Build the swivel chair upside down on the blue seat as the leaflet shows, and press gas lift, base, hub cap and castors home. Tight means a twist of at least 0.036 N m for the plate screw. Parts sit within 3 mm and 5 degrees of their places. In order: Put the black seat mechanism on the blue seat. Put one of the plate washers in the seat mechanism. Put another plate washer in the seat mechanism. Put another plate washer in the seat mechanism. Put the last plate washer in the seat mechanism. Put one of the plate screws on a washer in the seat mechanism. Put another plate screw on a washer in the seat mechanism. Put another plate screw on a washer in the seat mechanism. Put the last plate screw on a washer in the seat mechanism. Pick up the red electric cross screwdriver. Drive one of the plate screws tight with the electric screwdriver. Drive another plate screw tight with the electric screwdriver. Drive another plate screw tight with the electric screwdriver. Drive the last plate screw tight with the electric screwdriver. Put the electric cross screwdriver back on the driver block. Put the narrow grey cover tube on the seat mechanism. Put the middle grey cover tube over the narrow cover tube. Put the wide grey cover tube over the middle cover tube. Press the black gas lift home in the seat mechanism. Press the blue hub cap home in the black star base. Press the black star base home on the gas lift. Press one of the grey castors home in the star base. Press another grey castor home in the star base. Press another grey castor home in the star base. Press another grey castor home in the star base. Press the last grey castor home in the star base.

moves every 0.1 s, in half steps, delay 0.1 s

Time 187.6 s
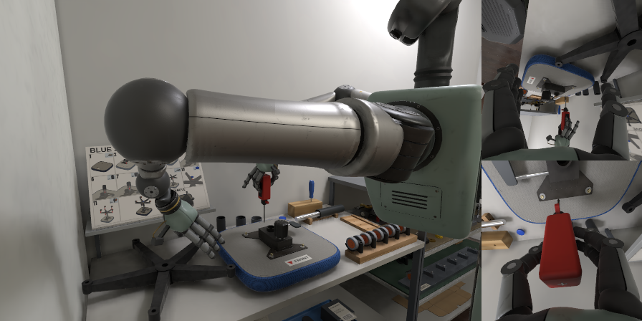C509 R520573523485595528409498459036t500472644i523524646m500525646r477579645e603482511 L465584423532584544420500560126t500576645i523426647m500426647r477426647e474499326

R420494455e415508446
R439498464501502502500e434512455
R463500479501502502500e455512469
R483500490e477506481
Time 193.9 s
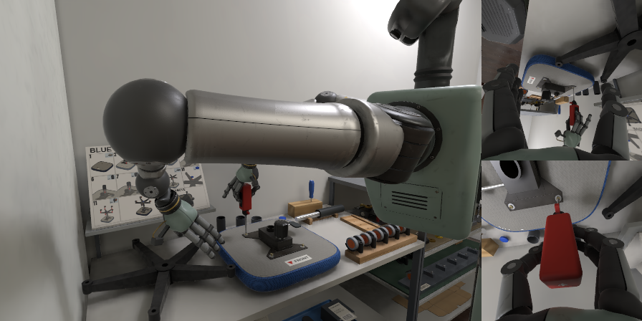C509 R501581513486595529408498462035t500472644i523524646m500526646r477579645e581489499 L465584422532584544420500560126t500576645i523426647m500426647r477426647e474499326

R506508498
hold
R504508499
hold
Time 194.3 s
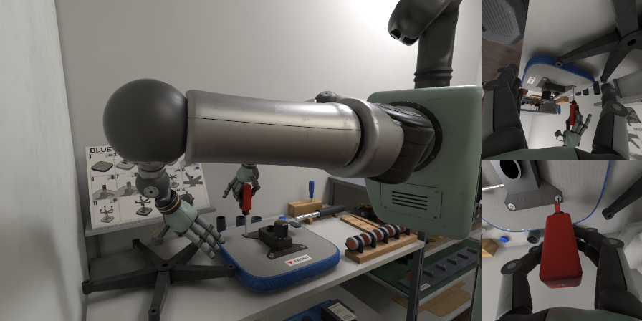C509 R501581513486595529408498462035t500472644i523524646m500526646r477579645e581489499 L465584422532584544420500560126t500576645i523426647m500426647r477426647e474499326

hold
hold
hold
hold
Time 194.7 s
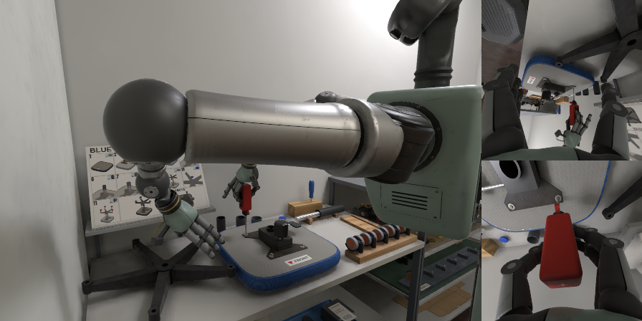C509 R501581513486595529408498462035t500472644i523524646m500526646r477579645e581489499 L465584422532584544420500560126t500576645i523426647m500426647r477426647e474499326

hold
hold
hold
hold
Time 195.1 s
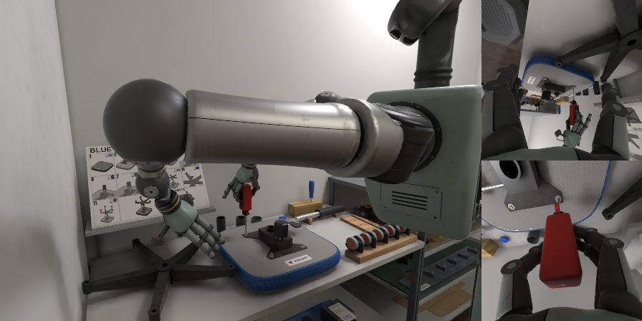C509 R501581513486595529408498462036t500472644i523524646m500526646r477579645e581489499 L465584422532584544420500560126t500576645i523426647m500426647r477426647e474499326

hold
hold
hold
Rm500475491
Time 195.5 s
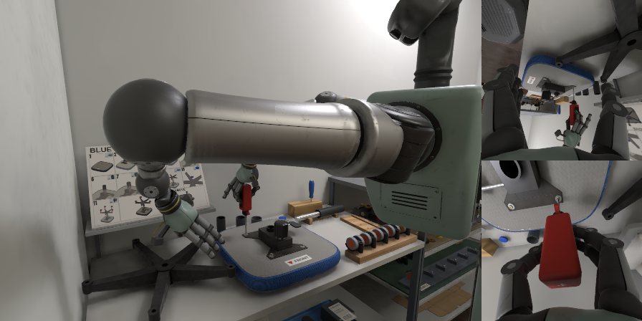C509 R501581513486595529408498461036t500472644i523524646m500526646r477579645e581489499 L465584422532584544420500560126t500576645i523426647m500426647r477426647e474499326

hold
hold
hold
hold
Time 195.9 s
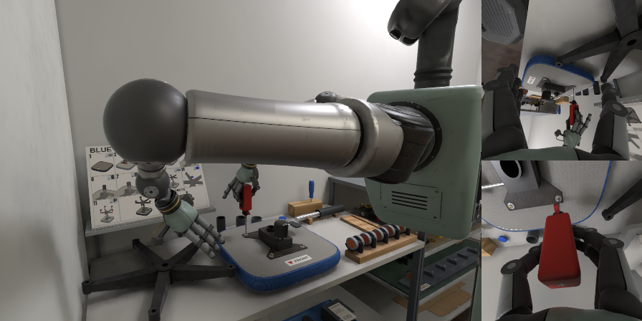C509 R501581513485595529408498460036t500472644i523523646m500526646r477579645e581489499 L465584422532584544420500560126t500576645i523426647m500426647r477426647e474499326

hold
R504504499498502501500
R504502499498498501500
R504500499500496500500
R502500499500496500500
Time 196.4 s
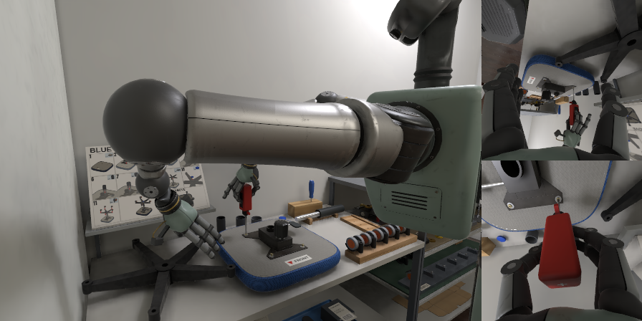C509 R501581513485595528409498458035t500472644i523524646m500526646r477579645e582489499 L465584422532584544420500560126t500576645i523426647m500426647r477426647e474499325

R502498499500496500500
R502494499
R502490499500498500500
R504480499
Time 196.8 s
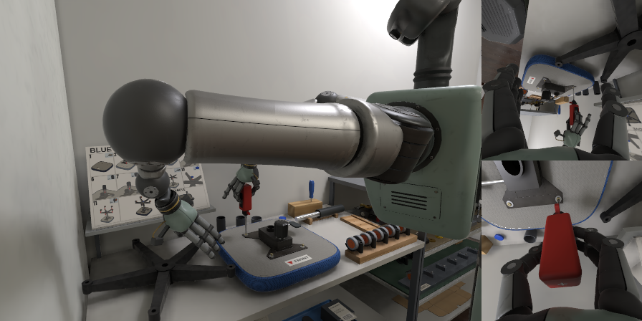C509 R501581513484595527411498455035t500472644i523524646m500525646r477579645e582488500 L465584422532584544420500560126t500576645i523426647m500426647r477426647e474499325

R505470497
R510466485
R517468471
R529474447500502500500e510476499
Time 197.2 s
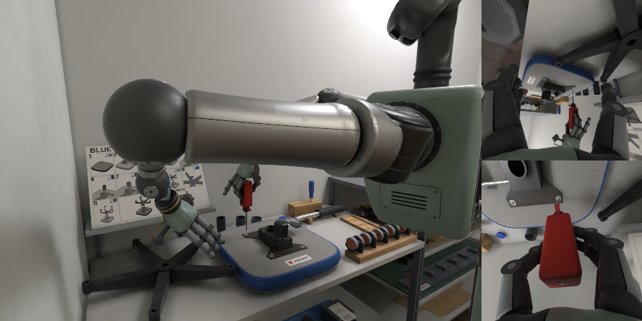C509 R502576511484595527411498455035t500472644i523524646m500526646r477579645e583486500 L465584422532584544420500560126t500576645i523426647m500426647r477426647e474499325

R542482425500504500500e509466494
R550488408500504500500e505464488
R555492401500504500500e501458479
R556494397500504500500e495460472
